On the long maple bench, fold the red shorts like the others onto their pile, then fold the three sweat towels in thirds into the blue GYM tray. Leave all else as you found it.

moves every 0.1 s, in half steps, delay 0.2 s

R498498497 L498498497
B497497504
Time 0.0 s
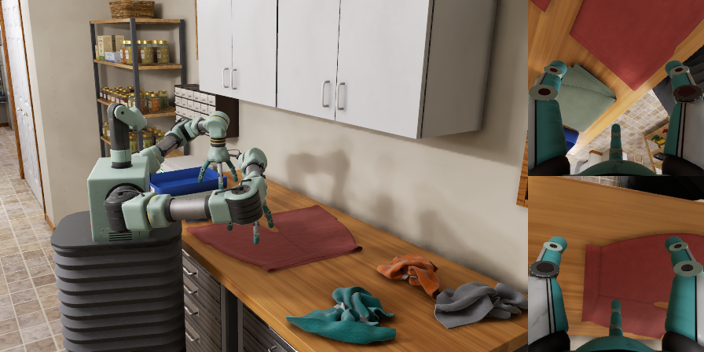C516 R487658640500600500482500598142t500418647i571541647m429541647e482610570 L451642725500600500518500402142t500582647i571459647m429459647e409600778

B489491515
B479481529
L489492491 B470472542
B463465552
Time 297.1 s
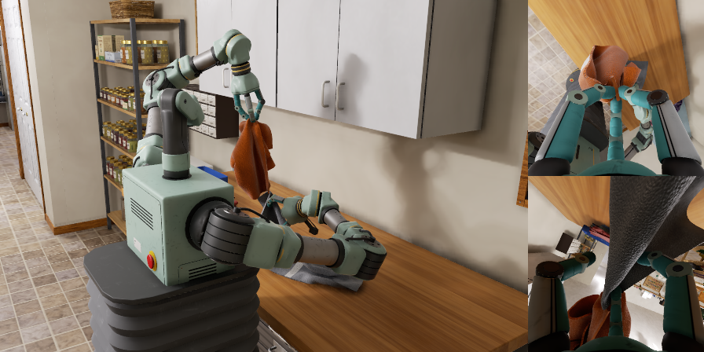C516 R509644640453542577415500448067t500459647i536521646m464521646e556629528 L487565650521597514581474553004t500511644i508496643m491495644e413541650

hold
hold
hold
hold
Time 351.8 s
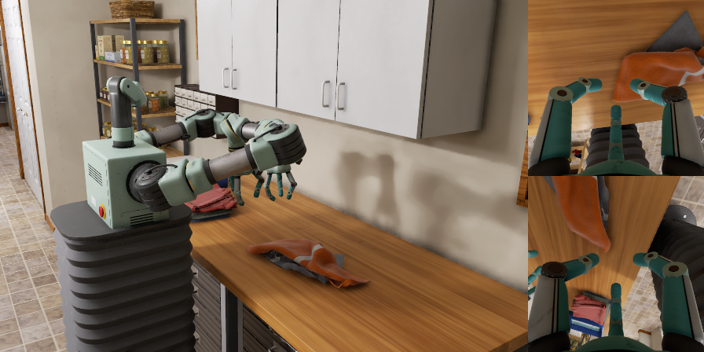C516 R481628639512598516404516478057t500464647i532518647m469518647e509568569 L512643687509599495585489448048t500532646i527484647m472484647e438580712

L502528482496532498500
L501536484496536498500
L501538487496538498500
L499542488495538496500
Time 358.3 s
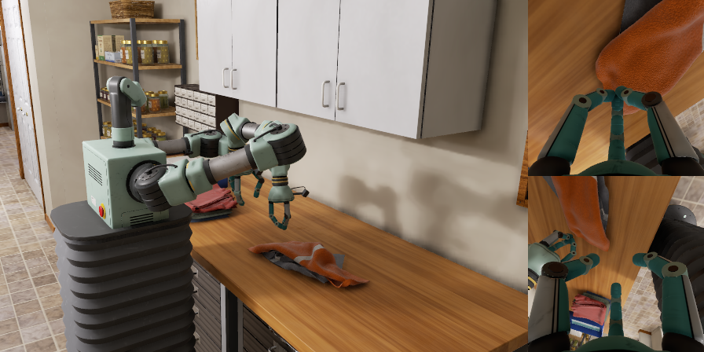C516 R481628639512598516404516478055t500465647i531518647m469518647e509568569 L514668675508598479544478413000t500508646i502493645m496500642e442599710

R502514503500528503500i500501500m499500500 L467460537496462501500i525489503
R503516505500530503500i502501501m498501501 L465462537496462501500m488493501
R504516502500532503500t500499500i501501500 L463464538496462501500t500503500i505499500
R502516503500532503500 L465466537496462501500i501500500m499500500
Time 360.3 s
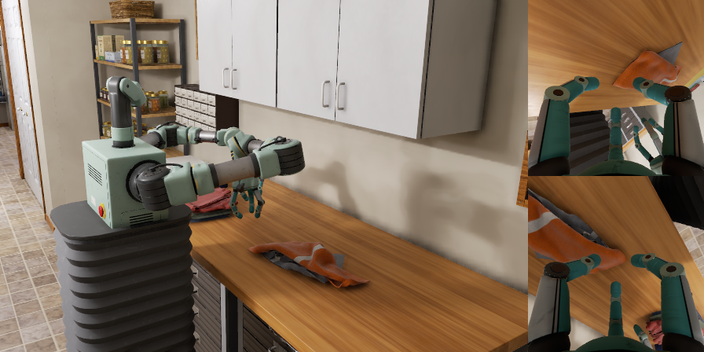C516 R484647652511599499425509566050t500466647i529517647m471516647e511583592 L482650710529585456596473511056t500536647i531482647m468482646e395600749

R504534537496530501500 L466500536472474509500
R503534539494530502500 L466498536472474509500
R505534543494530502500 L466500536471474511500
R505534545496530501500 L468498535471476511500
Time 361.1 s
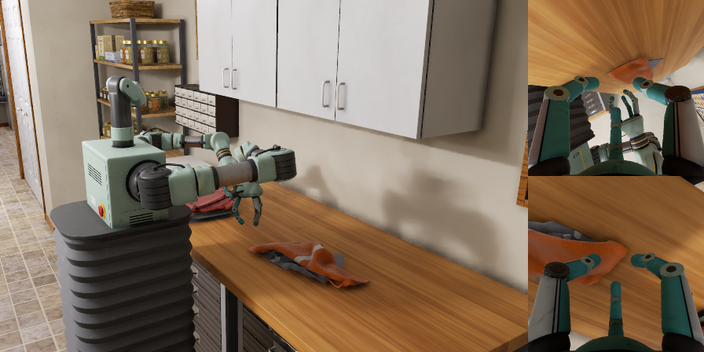C516 R485660668506599488456513589050t500466647i529517647m471516647e507593609 L469650724537569438588496548056t500536647i531482647m468482646e377608753

L499496496498498501500
hold
hold
R499496498 L498498497
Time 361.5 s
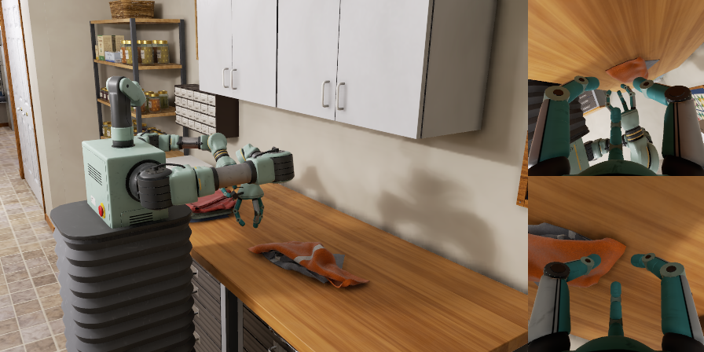C516 R485663670505599487461514591050t500466647i529517647m471516647e506595612 L468650726539567437585500552056t500536647i531482647m468482646e375609754

hold
L499498496
R499496498 L501498492
hold
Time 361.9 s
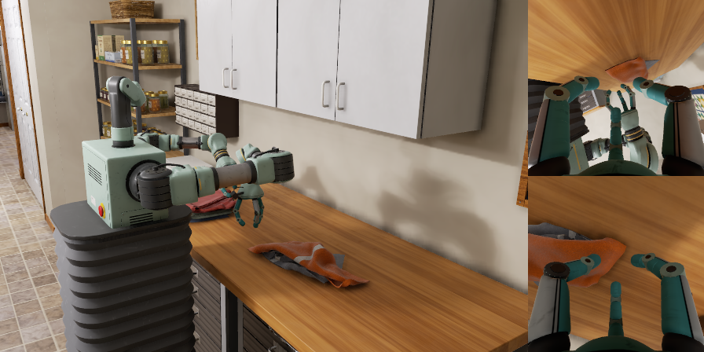C516 R486663670505599487461514591050t500466647i529517647m471516647e506595612 L468650726539567436585500552056t500536647i531482647m468482646e375609754

hold
hold
R500498497i501500500m499501500
R502504499t500491500i508504500m492505500
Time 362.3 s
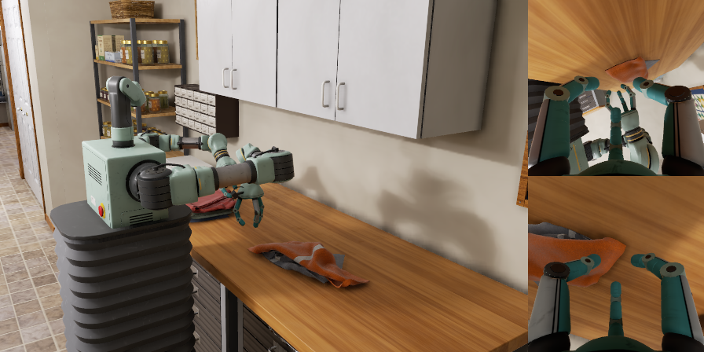C516 R486662670505599487461514591050t500466647i529517647m471516647e506595612 L468650726539567436585500552056t500536647i531482647m468482646e375609754

R506512501503500500500t500487500i512507500m488507500
R508522501
R511528502504500502500i506504500
R511532502
R511532502506500501500
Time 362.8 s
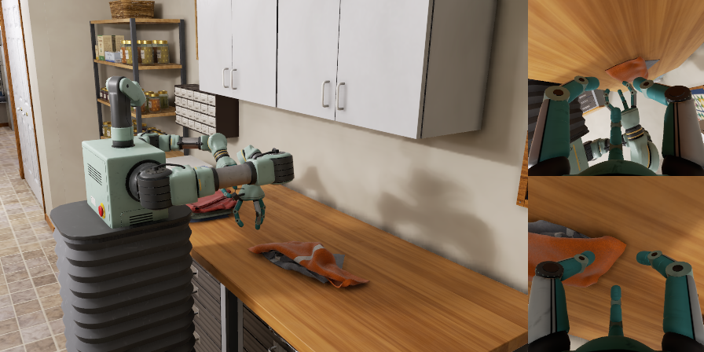C516 R487665671505599488461513591072t500456647i538522647m462522647e506596612 L468650726539567436585500552056t500536647i531482647m468482646e375609754

R508532501
R507532500506500501500
R504532499
R503534498
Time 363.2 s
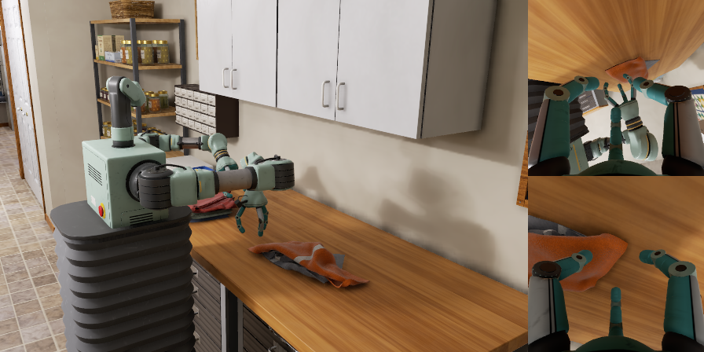C516 R489671672504599490460511591076t500454647i540523647m460523647e506601611 L468650726539567436585500552056t500536647i531482647m468482646e375609754

R500534497
R499534496
R499534496
R499534496
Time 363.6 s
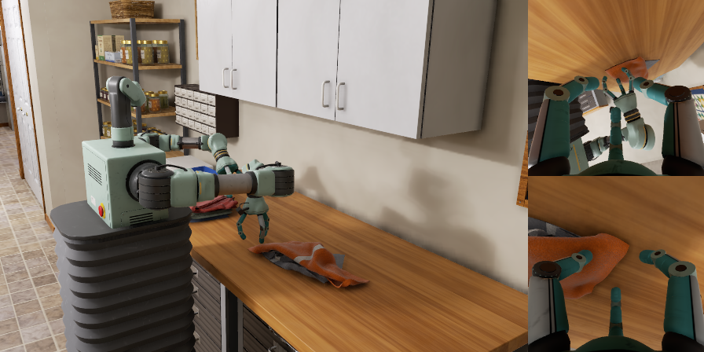C516 R490677673504600491460509591076t500454647i540523647m460523647e506606611 L468650726539567436585500552056t500536647i531482647m468482646e375609754

R499528496
R499520496
hold
hold
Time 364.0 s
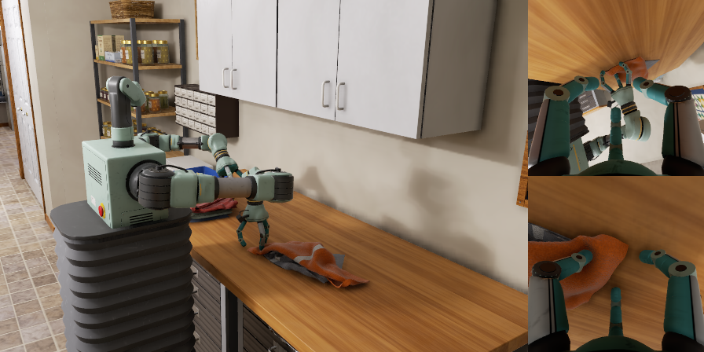C516 R490684672504600491460509591076t500454647i540523647m460523647e506611611 L468650726539567436585500552056t500536647i531482647m468482646e375609754

hold
Ri501500500
R499502496503500500500
hold
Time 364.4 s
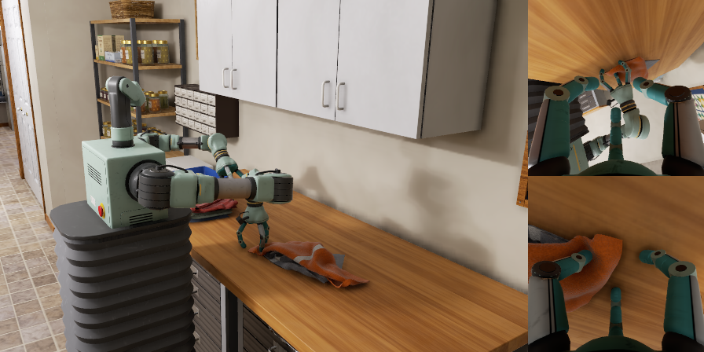C516 R490686672504600491460510591076t500454647i540523647m460523647e506612611 L468650726539567436585500552056t500536647i531482647m468482646e375609754

hold
R499502496497500500500t500504500i497498500m504498500
R500502493t500505500i496497500
R501502492496500498500t500505500i496497500m504498500
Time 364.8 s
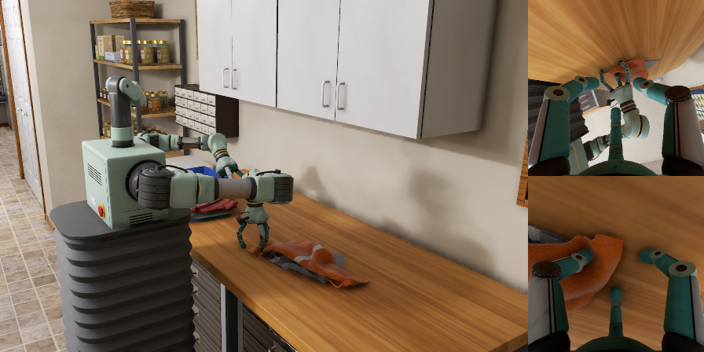C516 R490686672504600492460509591076t500454647i540523647m460523647e506612610 L468650726539567436585500552056t500536647i531482647m468482646e375609754

R500504490496500498500t500505500i496497500m504497500
R500504490493500497500t500505500i496497500m504497500
R502504489493500497500t500505500i496497500m504497500
R502504489493500497500t500505500i496497500m504497500
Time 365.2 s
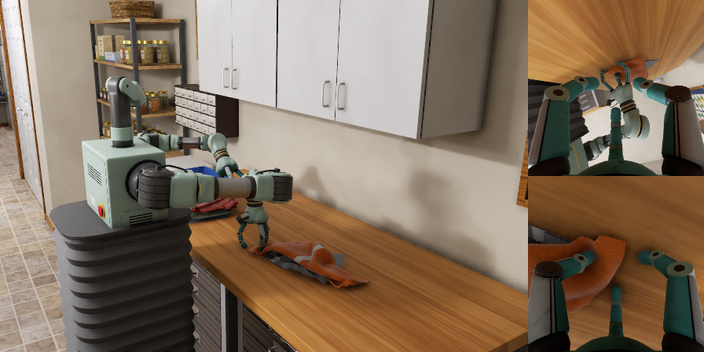C516 R490686672505599489461512591070t500457647i537522646m463522647e505611611 L468650726539567436585500552056t500536647i531482647m468482646e375609754

R502504489493500497500t500505500i496497500m504497500
R502504489493500497500t500505500m504497500
R502506489493500497500t500506499i497497500m504498500
R502506489492500499500t500506500i497498501m504498501
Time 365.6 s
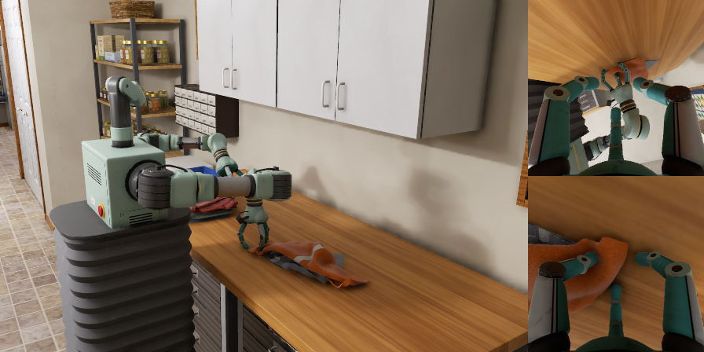C516 R490685671507599486461516591061t500462647i534520646m467519646e505610613 L468650726539567436585500552056t500536647i531482647m468482646e375609754

R502506489492500499500t500505500i497498501m504498501
R501506487491500497500t500505500i497498500m504497500
R502508486t500506500i496497500m504497500
R502508486493500497500t500506500m504497500
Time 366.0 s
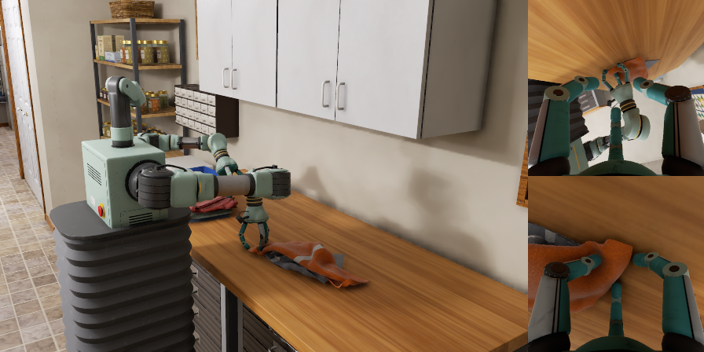C516 R491685670508598482461519590052t500468647i531518646m470518647e504609614 L468650726539567436585500552056t500536647i531482647m468482646e375609754

R502506486492502499500t500506500i497498501
R502506486491502497500t500506500i497498501m503498501 L499496496
R502506489491500497500t500506500i497498501m503498501
R502508489492500496500t500506500i497498501m503498501
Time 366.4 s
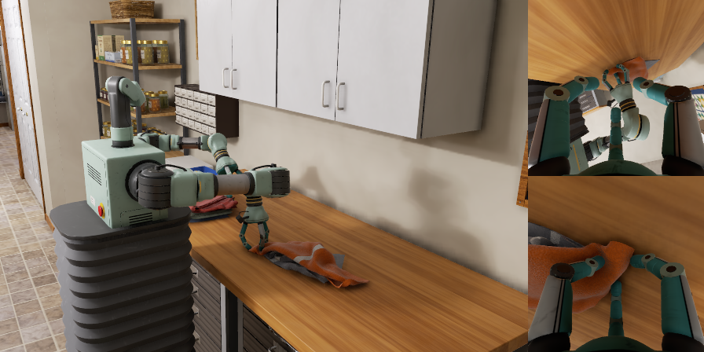C516 R491685669509597479461523589042t500473647i527516646m475515646e504608616 L468650726539567436585500552056t500536647i531482647m468482646e375609754

R502508489493500497500t500506499i497498500m503497500
R502508486493500497500t500507499i497498500m504498500
R502508486493500497500t500507499i497498500m504498500
R501506487492500496500i498498501m503498501
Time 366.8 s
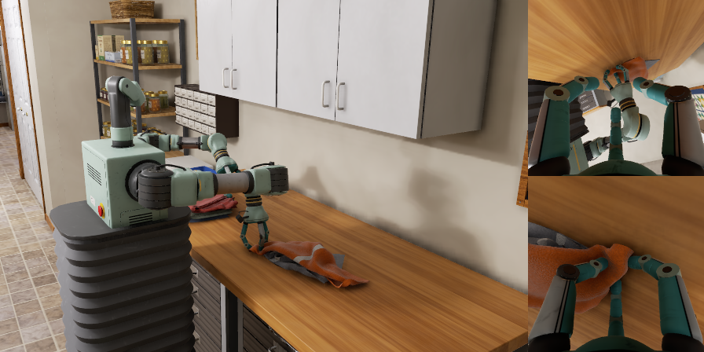C516 R492685668511596475462528588033t500479647i523514646m478513646e503607618 L468650726539567436585500552056t500536647i531482647m468482646e375609754

R502506489491500497500t500506500i498499501m503498501
R502506489492500499500t500506500i498499501m502498501
R502506489493500497500t500506500i497499501m503497501
Rt500502499i497498501
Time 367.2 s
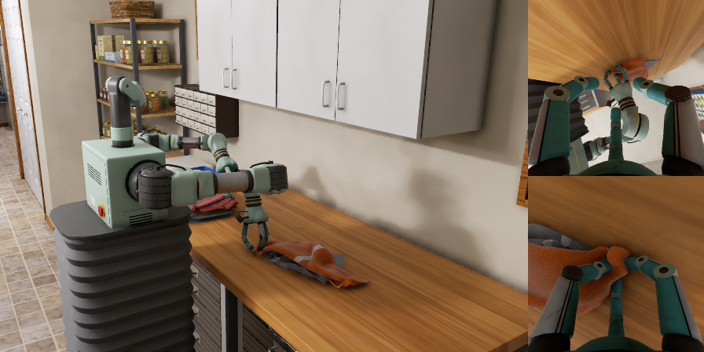C516 R492685667513595471462532587023t500484647i520511646m483511646e502607619 L468650726539567436585500552056t500536647i531482647m468482646e375609754

Ri496498500m503497500
R500508490i496498500m504496500
Ri495498500m504496500
Ri496498500m500499500
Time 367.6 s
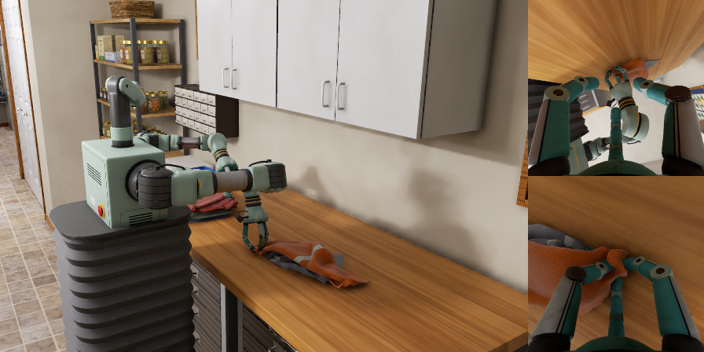C516 R492685666514594468463535586019t500485648i517510647m485510647e501606620 L468650726539567436585500552056t500536647i531482647m468482646e375609754

Rt500502499i495498500
Ri495498500
Ri495498500
Ri495498500
Ri494498499
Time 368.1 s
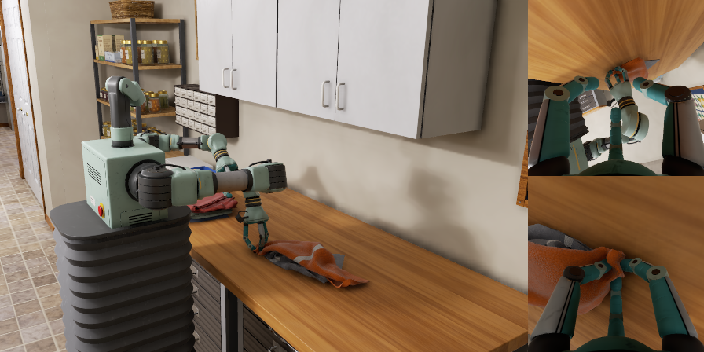C516 R492686666514594468463535586016t500485647i514507647m485509646e501606620 L468650726539567436585500552056t500536647i531482647m468482646e375609754

Ri498499499
Rt500511495i488494493m510494495
Rt500519490i479489486m520488488
Rt500524486i473485479m526485482
Rt500522487i475486481m523486484
hold
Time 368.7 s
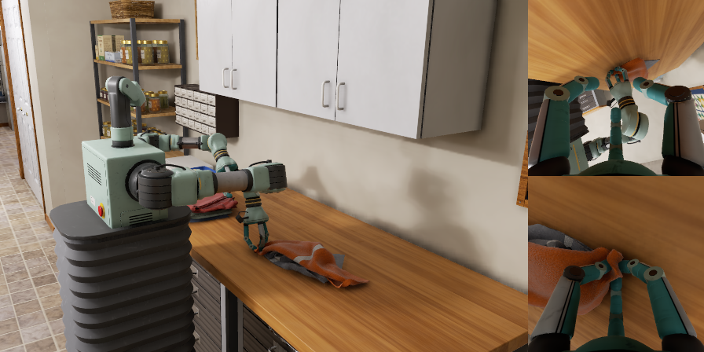C516 R493686666514594468463535586011t500486647i510505646m487508645e501606620 L468650726539567436585500552056t500536647i531482647m468482646e375609754

hold
R499488496502498503500
R499470496506496505500
R502446496511492509500t500520489
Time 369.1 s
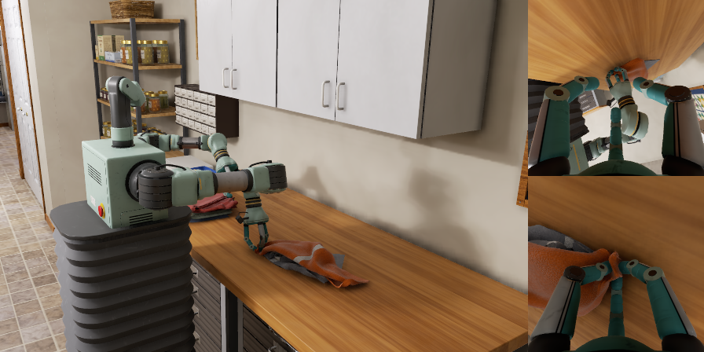C516 R493686666514594468463535586008t500488645i509505645m489508645e501607620 L468650726539567436585500552056t500536647i531482647m468482646e375609754

R502430496514488510500
R504422495514480510500
R503422493513472508500
R504424495510468508500
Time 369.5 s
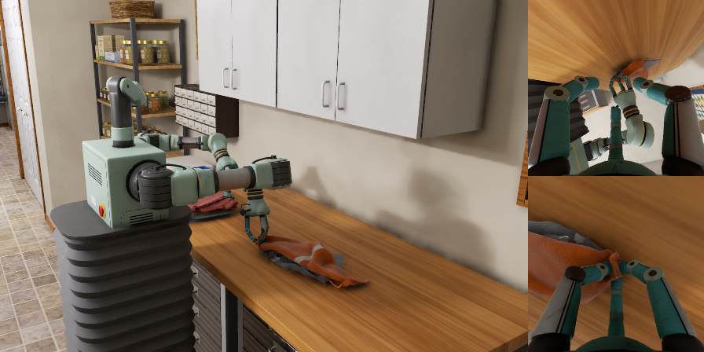C516 R493676666511596475456527585007t500489645i509506645m489508645e504602615 L468650726539567436585500552056t500536647i531482647m468482646e375609754

R507426495511466505500
R508426497511466505500
R508426497512466506500
R508426497510466508500
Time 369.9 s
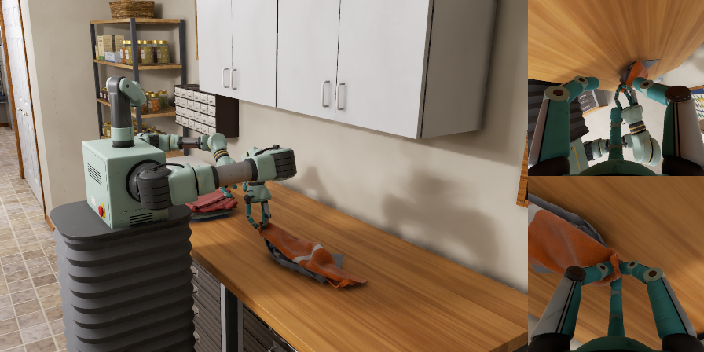C516 R494663666511598484438519576007t500489645i508506645m489507645e507592609 L468650726539567436585500552056t500536647i531482647m468482646e375609754

R505426497509466506500
R505426497509464503500
R502426499508464501500
R502428499506464501500
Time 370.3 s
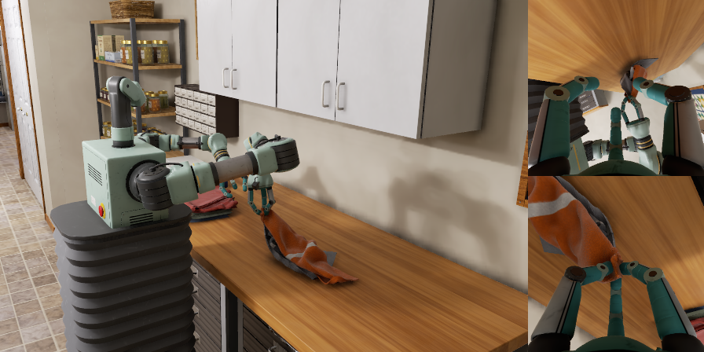C516 R496649666509599493422512561007t500489645i508507645m488507645e508583603 L468650726539567436585500552056t500536647i531482647m468482646e375609754

R500428500504464499500
R501426502504464499500
R501426502504464499500
R501426502504464499500
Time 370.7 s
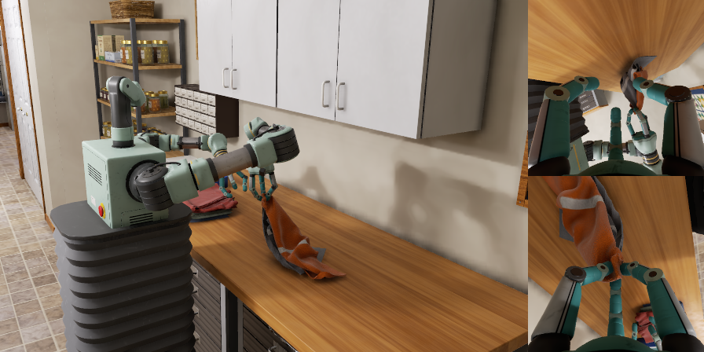C516 R496636667510599500409509541007t500489645i507507645m488506645e507575599 L468650726539567436585500552056t500536647i531482647m468482646e375609754

R500428503504466499500
R500426503506466498500
R500426503506464498500
R500426503504464499500
